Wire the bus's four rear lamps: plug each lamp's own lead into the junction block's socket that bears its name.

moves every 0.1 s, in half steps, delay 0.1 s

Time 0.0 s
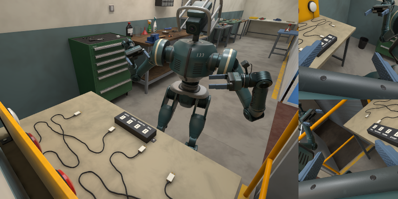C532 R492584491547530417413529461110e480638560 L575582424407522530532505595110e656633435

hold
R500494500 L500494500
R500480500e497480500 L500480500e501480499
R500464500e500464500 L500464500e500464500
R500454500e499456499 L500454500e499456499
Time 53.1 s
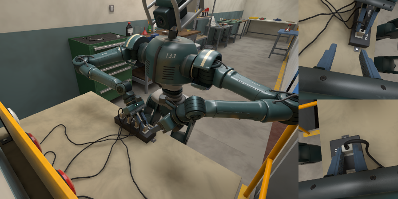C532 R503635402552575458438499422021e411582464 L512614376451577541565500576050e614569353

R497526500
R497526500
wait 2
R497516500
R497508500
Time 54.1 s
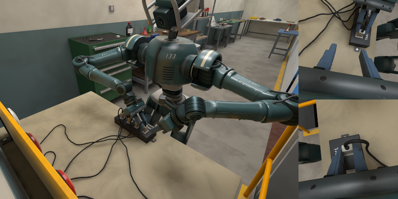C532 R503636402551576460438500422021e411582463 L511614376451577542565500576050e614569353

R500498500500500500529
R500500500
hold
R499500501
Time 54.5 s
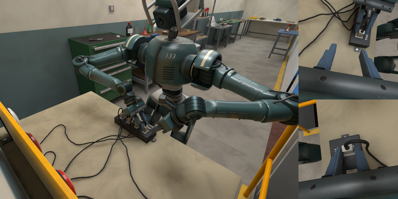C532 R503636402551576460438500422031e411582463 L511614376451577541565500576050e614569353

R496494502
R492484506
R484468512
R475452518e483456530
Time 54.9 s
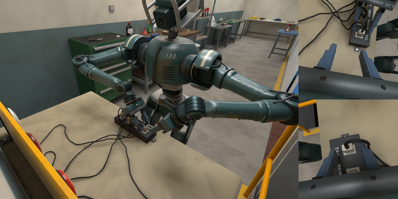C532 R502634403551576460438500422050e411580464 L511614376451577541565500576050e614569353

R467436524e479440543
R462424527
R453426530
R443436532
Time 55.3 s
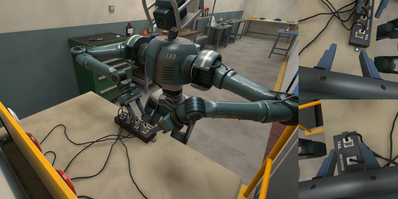C532 R495621407550577460437500422050e407569474 L511614376451577542565500576050e614569353

R429454536
R421470539
R413480542501498499500e509498614
R411488544e517498608
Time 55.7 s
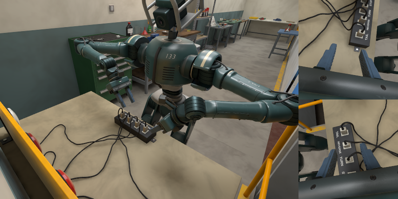C532 R479610415550577459437499422050e405564496 L511614376451577542565500576050e614569353

R417492540
R425494537500500500500
R445496528
R464498516
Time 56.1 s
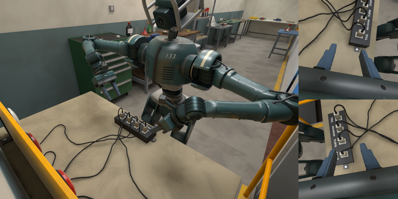C532 R461608423550576460437500422050e410564517 L511614376451577542565500576050e614569353

R483500506
R494500503
hold
hold
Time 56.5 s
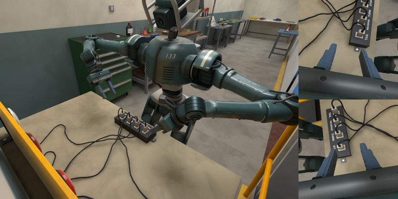C532 R456608426550577460437500422050e411565521 L511614376451577541565500576050e614569353

hold
hold
hold
hold
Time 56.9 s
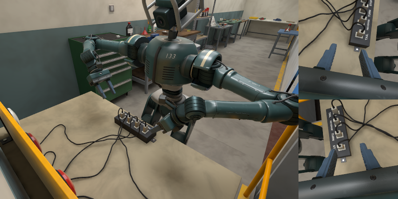C532 R456608426550577460437500422050e411565521 L511614376451577541565500576050e614569353

hold
hold
hold
hold
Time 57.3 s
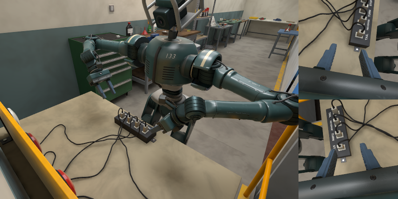C532 R456608426550577460437500422050e411565521 L511614376451577541565500576050e614569353

done
